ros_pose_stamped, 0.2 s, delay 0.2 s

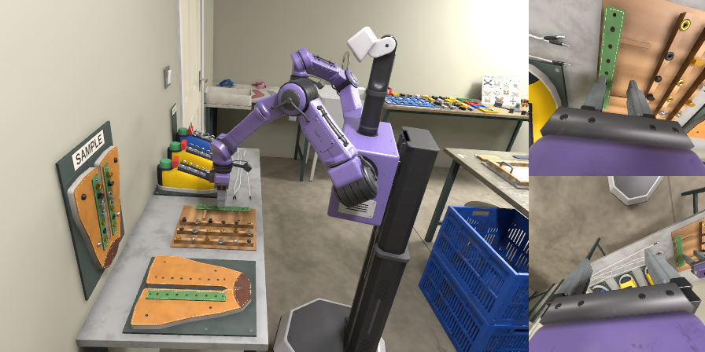R 325 -224 318, 0 0 -100, 0 100 0, 94. L 507 106 56, 0 1 -100, -28 96 1, 39. Base. Camera 141 1113 707, 19 -87 -45, -97 -25 8
right_pose: {position: {x: 0.3254, y: -0.2244, z: 0.3178}, orientation: {x: 0.000, y: 1.000, z: 0.000, w: 0.000}}
right_gripper: {position: 0.0940}
left_pose: {position: {x: 0.5069, y: 0.1058, z: 0.0555}, orientation: {x: -0.144, y: 0.990, z: 0.003, w: 0.000}}
left_gripper: {position: 0.0387}
base: {forward: 0.0000, left: 0.0000, turn_left: 0.000}

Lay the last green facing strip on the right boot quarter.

right_pose: {position: {x: 0.3256, y: -0.2238, z: 0.3179}, orientation: {x: 0.000, y: 1.000, z: 0.000, w: 0.000}}
left_pose: {position: {x: 0.5098, y: 0.0849, z: 0.0418}, orientation: {x: -0.144, y: 0.990, z: 0.000, w: 0.000}}
